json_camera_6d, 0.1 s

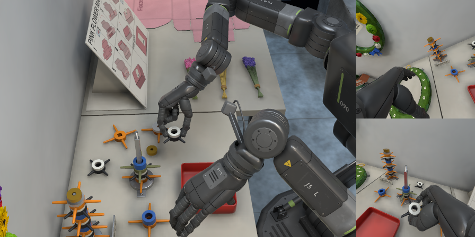R -10 37 1154, 2 96 27, -100 2 -2, 18, tips 15 24 124, 15 69 125, 7 45 63, -10 42 56, -22 41 51. L 49 179 849, 1 70 72, 93 -28 25, 96, tips 15 12 123, 21 -106 124, 4 -106 125, -13 -107 122, -28 -104 102. Camera 973, -1 -70 -72
{"right": {"position": [-0.010, 0.037, 1.154], "rotation": [0.021, 0.273, -0.962, -1.000, 0.021, -0.016], "gripper": 0.018, "thumb": [0.015, 0.024, 0.124], "index": [0.015, 0.069, 0.125], "middle": [0.007, 0.045, 0.063], "ring": [-0.010, 0.042, 0.056], "little": [-0.022, 0.041, 0.051]}, "left": {"position": [0.049, 0.179, 0.849], "rotation": [-0.374, -0.662, 0.649, 0.927, -0.278, 0.250], "gripper": 0.096, "thumb": [0.015, 0.012, 0.123], "index": [0.021, -0.106, 0.124], "middle": [0.004, -0.106, 0.125], "ring": [-0.013, -0.107, 0.122], "little": [-0.028, -0.104, 0.102]}}

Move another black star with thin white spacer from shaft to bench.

{"right": {"position": [0.001, 0.062, 1.204], "rotation": [0.021, 0.275, -0.961, -1.000, 0.024, -0.015], "gripper": 0.003, "thumb": [0.016, 0.035, 0.122], "index": [0.016, 0.057, 0.122], "middle": [0.007, 0.045, 0.063], "ring": [-0.011, 0.042, 0.056], "little": [-0.021, 0.041, 0.051]}, "left": {"position": [0.049, 0.179, 0.849], "rotation": [-0.374, -0.664, 0.648, 0.927, -0.278, 0.251], "gripper": 0.096, "thumb": [0.015, 0.012, 0.123], "index": [0.021, -0.106, 0.124], "middle": [0.004, -0.106, 0.125], "ring": [-0.013, -0.107, 0.122], "little": [-0.028, -0.104, 0.102]}}
